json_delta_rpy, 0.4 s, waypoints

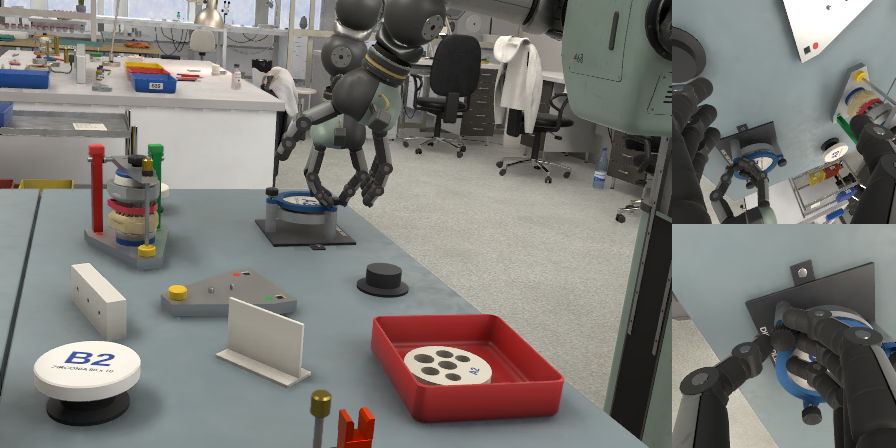R 560 -2 942, 0 -1 -100, 100 -4 0, 16, tips 0 -18 145, 23 8 145, 0 16 147, -23 8 144. L 603 231 1035, 37 -22 -91, 93 2 37, 112, tips 0 66 145, 23 -64 147, 0 -64 147, -23 -64 146. Base. Camera 737 1217 1241, -15 -95 -27, -99 13 8

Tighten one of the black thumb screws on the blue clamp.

{"right": {"position": {"x": 1.3, "y": 4.6, "z": 4.4}, "rotation": {"roll": 0.5, "pitch": -0.1, "yaw": 2.1}, "grip": 0.19, "thumb": {"thumb_x": 0.0, "thumb_y": -4.4, "thumb_z": -0.8}, "index": {"index_x": 0.0, "index_y": 7.2, "index_z": -0.2}, "middle": {"middle_x": 0.0, "middle_y": 5.9, "middle_z": -1.0}, "ring": {"ring_x": 0.0, "ring_y": 7.0, "ring_z": 0.0}}, "left": {"position": {"x": 0.4, "y": 0.9, "z": 0.0}, "rotation": {"roll": -0.1, "pitch": 0.2, "yaw": -0.1}, "thumb": {"thumb_x": 0.0, "thumb_y": -0.1, "thumb_z": 0.0}, "index": {"index_x": 0.0, "index_y": -0.4, "index_z": 0.0}, "middle": {"middle_x": 0.0, "middle_y": -0.8, "middle_z": 0.0}, "ring": {"ring_x": 0.0, "ring_y": -0.4, "ring_z": 0.8}}, "base": {"forward": 0.2, "left": 0.0, "turn_left": 0.0}}
